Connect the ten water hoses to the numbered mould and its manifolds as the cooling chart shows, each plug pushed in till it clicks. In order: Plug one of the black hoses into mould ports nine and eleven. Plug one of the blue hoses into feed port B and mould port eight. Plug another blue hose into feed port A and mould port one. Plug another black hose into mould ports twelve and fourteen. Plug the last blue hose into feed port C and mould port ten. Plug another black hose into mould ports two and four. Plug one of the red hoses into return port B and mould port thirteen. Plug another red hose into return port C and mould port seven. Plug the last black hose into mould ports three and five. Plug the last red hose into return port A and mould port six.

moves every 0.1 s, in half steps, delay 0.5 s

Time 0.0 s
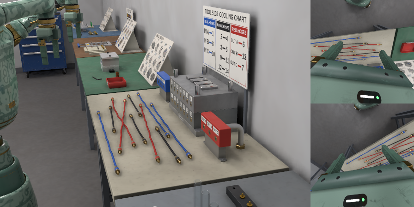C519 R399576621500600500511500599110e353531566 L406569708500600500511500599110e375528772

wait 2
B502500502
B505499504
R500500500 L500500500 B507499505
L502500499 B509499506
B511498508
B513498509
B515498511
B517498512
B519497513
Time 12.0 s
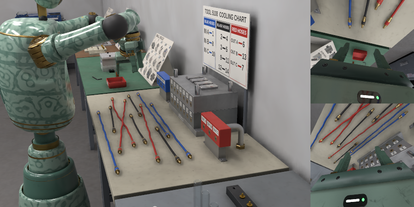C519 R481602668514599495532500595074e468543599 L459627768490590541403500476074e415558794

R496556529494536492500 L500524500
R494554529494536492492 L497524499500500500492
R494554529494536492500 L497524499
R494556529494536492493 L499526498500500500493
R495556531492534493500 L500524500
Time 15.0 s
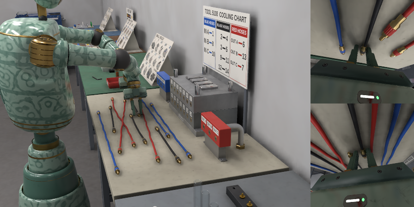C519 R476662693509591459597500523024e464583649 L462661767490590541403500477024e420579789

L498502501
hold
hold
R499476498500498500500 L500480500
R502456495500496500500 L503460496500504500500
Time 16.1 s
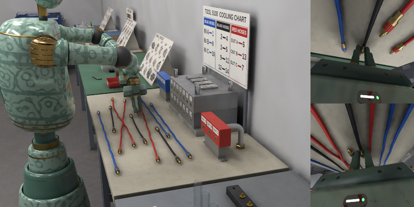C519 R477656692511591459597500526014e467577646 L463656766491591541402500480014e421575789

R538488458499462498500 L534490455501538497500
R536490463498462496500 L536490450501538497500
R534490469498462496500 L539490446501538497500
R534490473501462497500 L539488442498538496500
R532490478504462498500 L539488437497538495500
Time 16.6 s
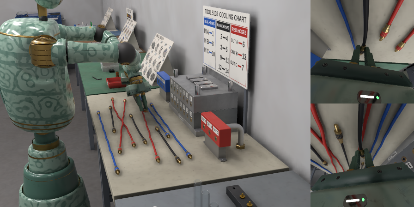C519 R487652681525591467582498557014e472571632 L472652755507591541401502514014e427572783

R531488481504462498500 L540488435497538495500
R530488484503462496500 L540488430497540495500e516506473
R527490487505462497500 L539488428496538495500
R528488489505462497500 L539488428495538494500
R529488491506464499500 L540488426493538494500
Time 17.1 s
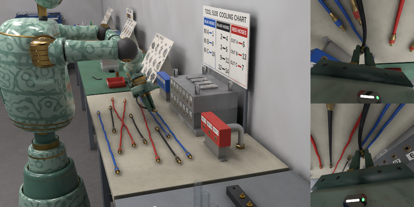C519 R496649673537590479556495582014e474566618 L482649740523591535412504547014e433571775

R528488493508464498500 L539488424493538494500
R526488494508462498500 L540488421493538494500
R523488498509462500500 L540488421491536495500
R524490500509464500500 L540490421492536497500
R525498501509468500500 L540498426492534497500
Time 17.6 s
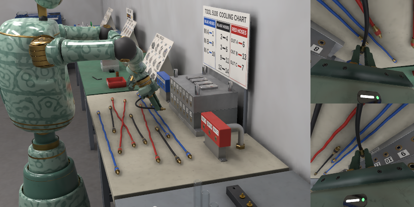C519 R505646669544590499523490597014e473564605 L493647721538590521435510576014e437572766

R525510501507472501500 L537508438492528497500
R523526502504482500500 L531524463494518496500
R520536504503492501500 L524536486496508497500
R511524504 L513526498
R503506501
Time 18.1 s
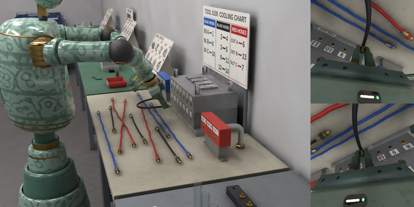C519 R513644669540589523485481597014e470565593 L506644697545590499468517593014e441575755

L497500499500500500500
hold
hold
R506496508 L513494505500502500500
R514494516499500498500 L523490507
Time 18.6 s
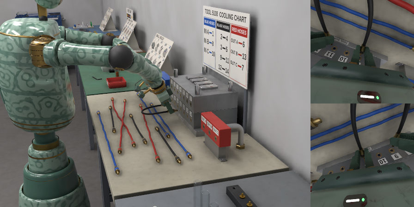C519 R517650669537588528477479595014e470569594 L512650692546589492477521595014e442580750

R513494514 L520492504
R507498506 L512496503
R508498503502500499500 L510498502
R512498503 L512498503
R520498504 L517500503
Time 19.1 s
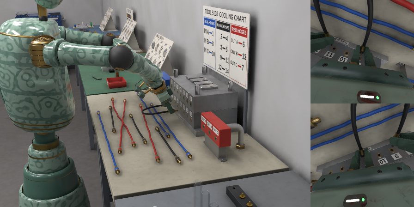C519 R518650670538588528477479595014e471569596 L513650693545589492478520595014e442580748

R523498507 L523500507
R529498506 L530500508
R532498507 L533500509
R532498507 L533502509
L523502507
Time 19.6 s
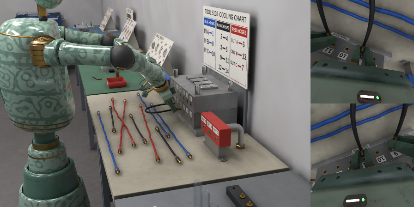C519 R521650672538588528477479595014e472570598 L517649694545589491478520595014e442581746

R512498503 L513500505
R503498501 L504500500
R496498500 L497500499
R492498497 L493500499
R490498498 L493500499
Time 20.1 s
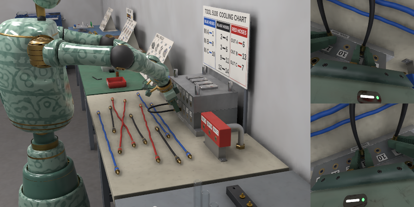C519 R524650673536589528477479595014e472571601 L520649694543590491477520595014e443581743

hold
hold
R495496498500500500512 L496500500500500500512
R495492498 L496494502
R487472491 L486474502e498490519
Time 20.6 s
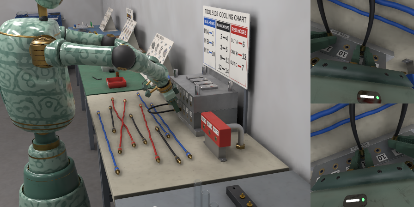C519 R524650673538588529477479595014e472570599 L520649694545589491478521595014e443581745

R482456480498502501500 L477454507500498500500
R487468458498516501500 L476468516503484501500
R499492436496530502500 L480490523504470503500
R505504427496534500500 L482502522505466502500
R505504427496534500500 L483504526505466502500
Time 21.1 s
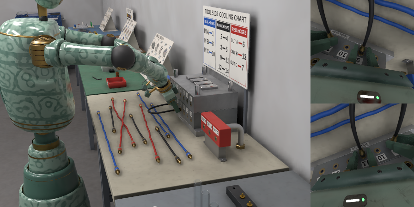C519 R523648672539588529477479595026e471568597 L519648694546589491478521595026e442580747

R503504428496536500500 L482504524504466503500
R504504429494536501500 L483504526504464503500
R505504427494534501500 L483504526504464503500
R505504427496534502500 L482504526505466502500
R503504428496536502500 L481504525504466505500
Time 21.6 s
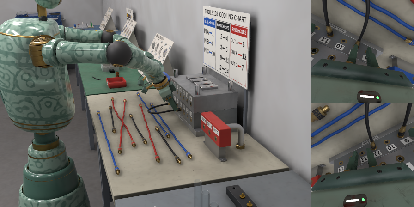C519 R522644658543588517498482598026e468565588 L513644699545589504458518589026e442575750

R503504428495536503500 L482504524504464505500
R503504428495536503500 L482506524504464503500
R504504429496536502500 L481506525502466504500
R504504429496534502500 L481504525503466505500
R502504428495534503500 L481504525503466505500
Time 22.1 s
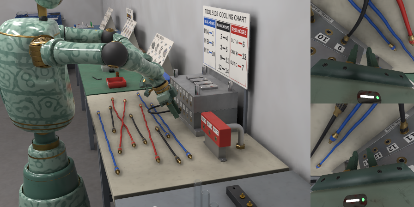C519 R524645637545589499531486594026e466564581 L509645706539590521431514571026e443574747

R502504428495536503500 L482504524503464505500
R504502429497536504500 L483506526502464504500
R504502429497534504500 L482506526502466504500
R503502428497534504500 L481504525503466505500
R502504428497536504500 L481504525501464506500
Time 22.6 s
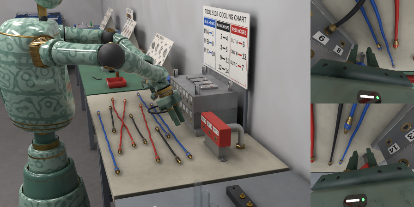C519 R525647618539590481561491579026e463564577 L504647713526590535410509544026e444574745

R502504428497536504497 L482504524500464504497
R502504430497534504500 L482504524500466504500
R503502432497532504500 L482504524500468504500e498514501
R503502441499528503500 L485504520502472504500
R501502455499524503500 L487504515501476502500
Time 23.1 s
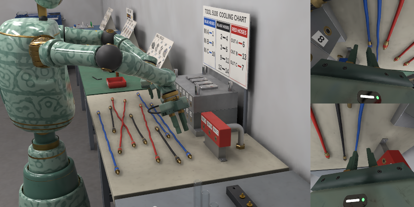C519 R527648597527591467584495554026e462565575 L499648720509590542401504511026e444575743

R500500476 L493500508
R501498493 L497498504500496500500
R499498498500500500500
hold
R500502500 L498502501
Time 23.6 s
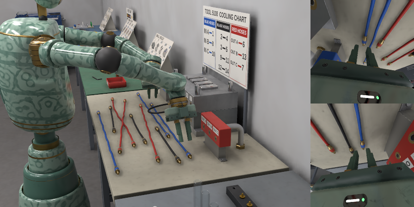C519 R528650579512591460596499527023e462568575 L495650726492590542402501481023e443578743

R505516502 L498516501
R510532502 L497530499
R508538503 L497534499
R505536502 L499534498500498500500
R503532501 L497532499
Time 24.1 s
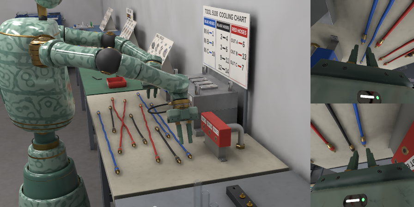C519 R528650577510591459597500523023e462568575 L494650727491590542403501477023e443578743

R500526500 L498528501
R498516501 L498516501
L500504500
hold
hold
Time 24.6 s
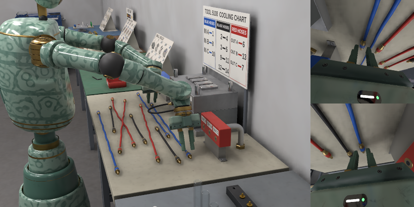C519 R530659578509591459597501523023e464575580 L494658726490590542403500476023e442584740

R500498500500500500477 L500500500500500500476
hold
hold
hold
hold
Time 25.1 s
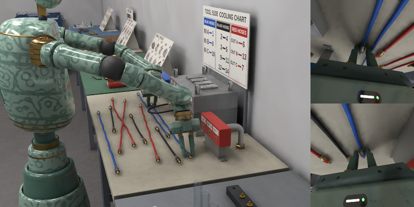C519 R530662578510591459597500523023e465576581 L494661727490590542403500476023e442585739

hold
R500476500 L498480501
R495452498 L495460498
R468454493 L470458492
R440470484 L439470487
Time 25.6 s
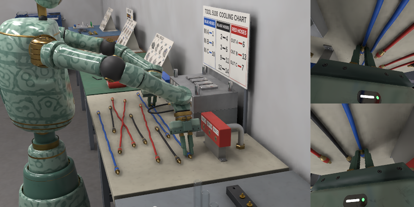C519 R530662578509591459597500523014e465576581 L494661726490590542403500476014e442585739

R422484479 L416480482
R417488484 L413486484499502503500e490490553
R443476507498490501500 L443474507499510503500
R479460534499480503500 L480456532501520502500
R499466558499472503500 L500462551501530502500
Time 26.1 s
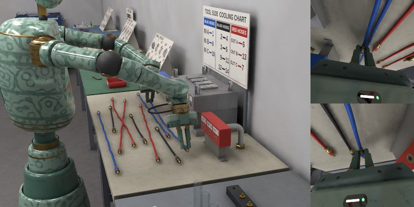C519 R523653577510591459597500524014e460569572 L488654725491590542403501477014e442579747

R503482572500464500500 L507476561501534502500
R504488578500462500500 L508484560500536500500
R505488582500464500500 L510482555500538500500
R503488587500462500500 L511482552500538500500
R502490590500462500500 L512484549500536500500
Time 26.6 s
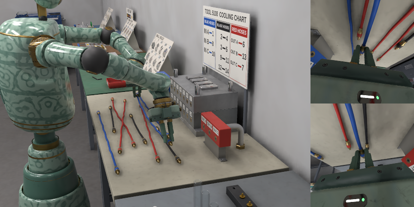C519 R512646582515591460593500537014e453563563 L476646729497590543400500492014e439571762

R500490593500464500500 L514484544500536500500
R498488598500464500500 L514484540500538500500
R498488603501462502500 L514482535500538500500
R499488605503462501500 L515484531500536500500e471492536
R497490610502462499500 L517484527500536500500e474496530
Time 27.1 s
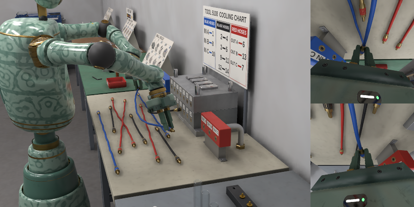C519 R513643607530590469571500570014e459561570 L479641746513590541405500530014e432564776

R495490611500464500500 L517484523500536500500
R495488611500464500500 L517482518500536500500
R494488613500466500500 L518484514500536500500
R493490612500468500500 L518486509500534500500
R493490612502468499500 L519486507500532500500
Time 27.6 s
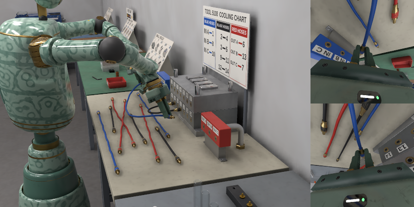C519 R512640637539590482542500591014e466559584 L484637754526591533422500562014e425561785

R493490612502468499500 L518484505500530500500
R491490613502468499500 L518484500499530498500
R489490613500470500500 L519486498499530498500
R489490612500470500500 L518488496500530500500
R490494611502470499500 L517492494500528500500
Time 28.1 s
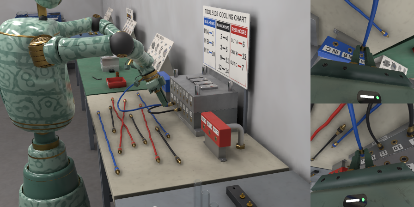C519 R510638665542590493515501599014e472558604 L489633757534591524444499583014e420559790

R492502601502474499500 L518500491500526500500
R497528568502482499500 L514528496500518500500
R504552531 L511554499500508500500
R513560509500498500500 L513558500
R516550501 L514548502
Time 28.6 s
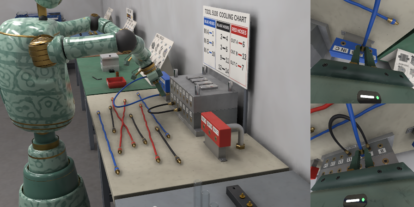C519 R508636696543590506485501599014e473560626 L494630757540591513469500595014e418559792

R509526500 L507526501
R502506499 L500506500
hold
hold
R499500498
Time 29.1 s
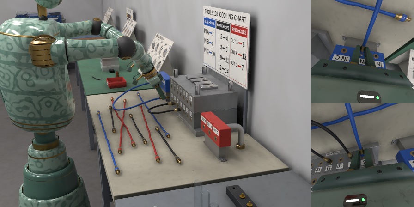C519 R509648706542590509477500597014e471569636 L499642757541591510478500597014e421566790

hold
R502500499 L501498502
R505502497501498502500 L502496504
R506504499 L504494503
R507500501 L506496504
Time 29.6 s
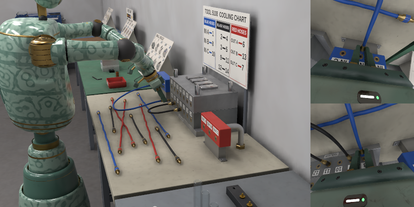C519 R510649706542590509477500597014e471570636 L499643757541591510478500597014e421566790

R508498503 L508498503
R510498502 L512498501
R515498504 L516498501
R521500503 L520500504
R529500504 L528500507
